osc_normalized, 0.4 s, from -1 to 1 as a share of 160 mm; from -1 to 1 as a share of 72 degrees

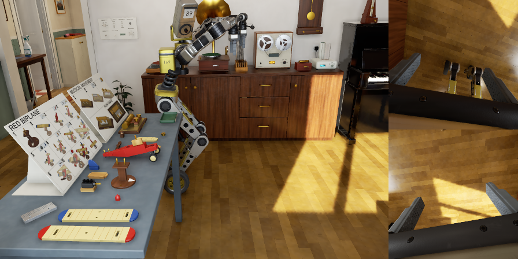R 383 -121 306, 0 0 -100, 0 100 0, 110. L 510 215 306, 0 0 -100, 0 -100 0, 110. Base. Camera 34 -2287 612, 3 93 -37, 100 -4 -3

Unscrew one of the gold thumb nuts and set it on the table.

[0.001, -0.006, 0.000, 0.000, 0.000, 0.000, -1.00, 0.003, -0.008, -0.001, 0.000, 0.000, 0.000, -1.00, 0.516, -0.045, -0.135]
